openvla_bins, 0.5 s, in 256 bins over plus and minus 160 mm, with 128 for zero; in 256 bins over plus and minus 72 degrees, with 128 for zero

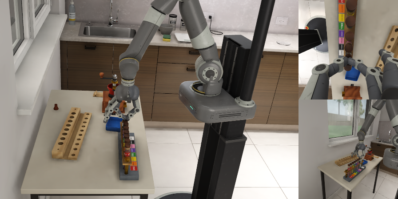R -113 82 1769, -8 89 46, -99 -3 -12, 0, tips 0 -11 173, 30 96 176, 0 6 173, -30 94 176. Base. Camera 1059, 9 -89 -45

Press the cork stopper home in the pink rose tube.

130 119 115 128 128 128 0 128 105 143 128 151 113 128 162 153 128 151 113 128 128 128
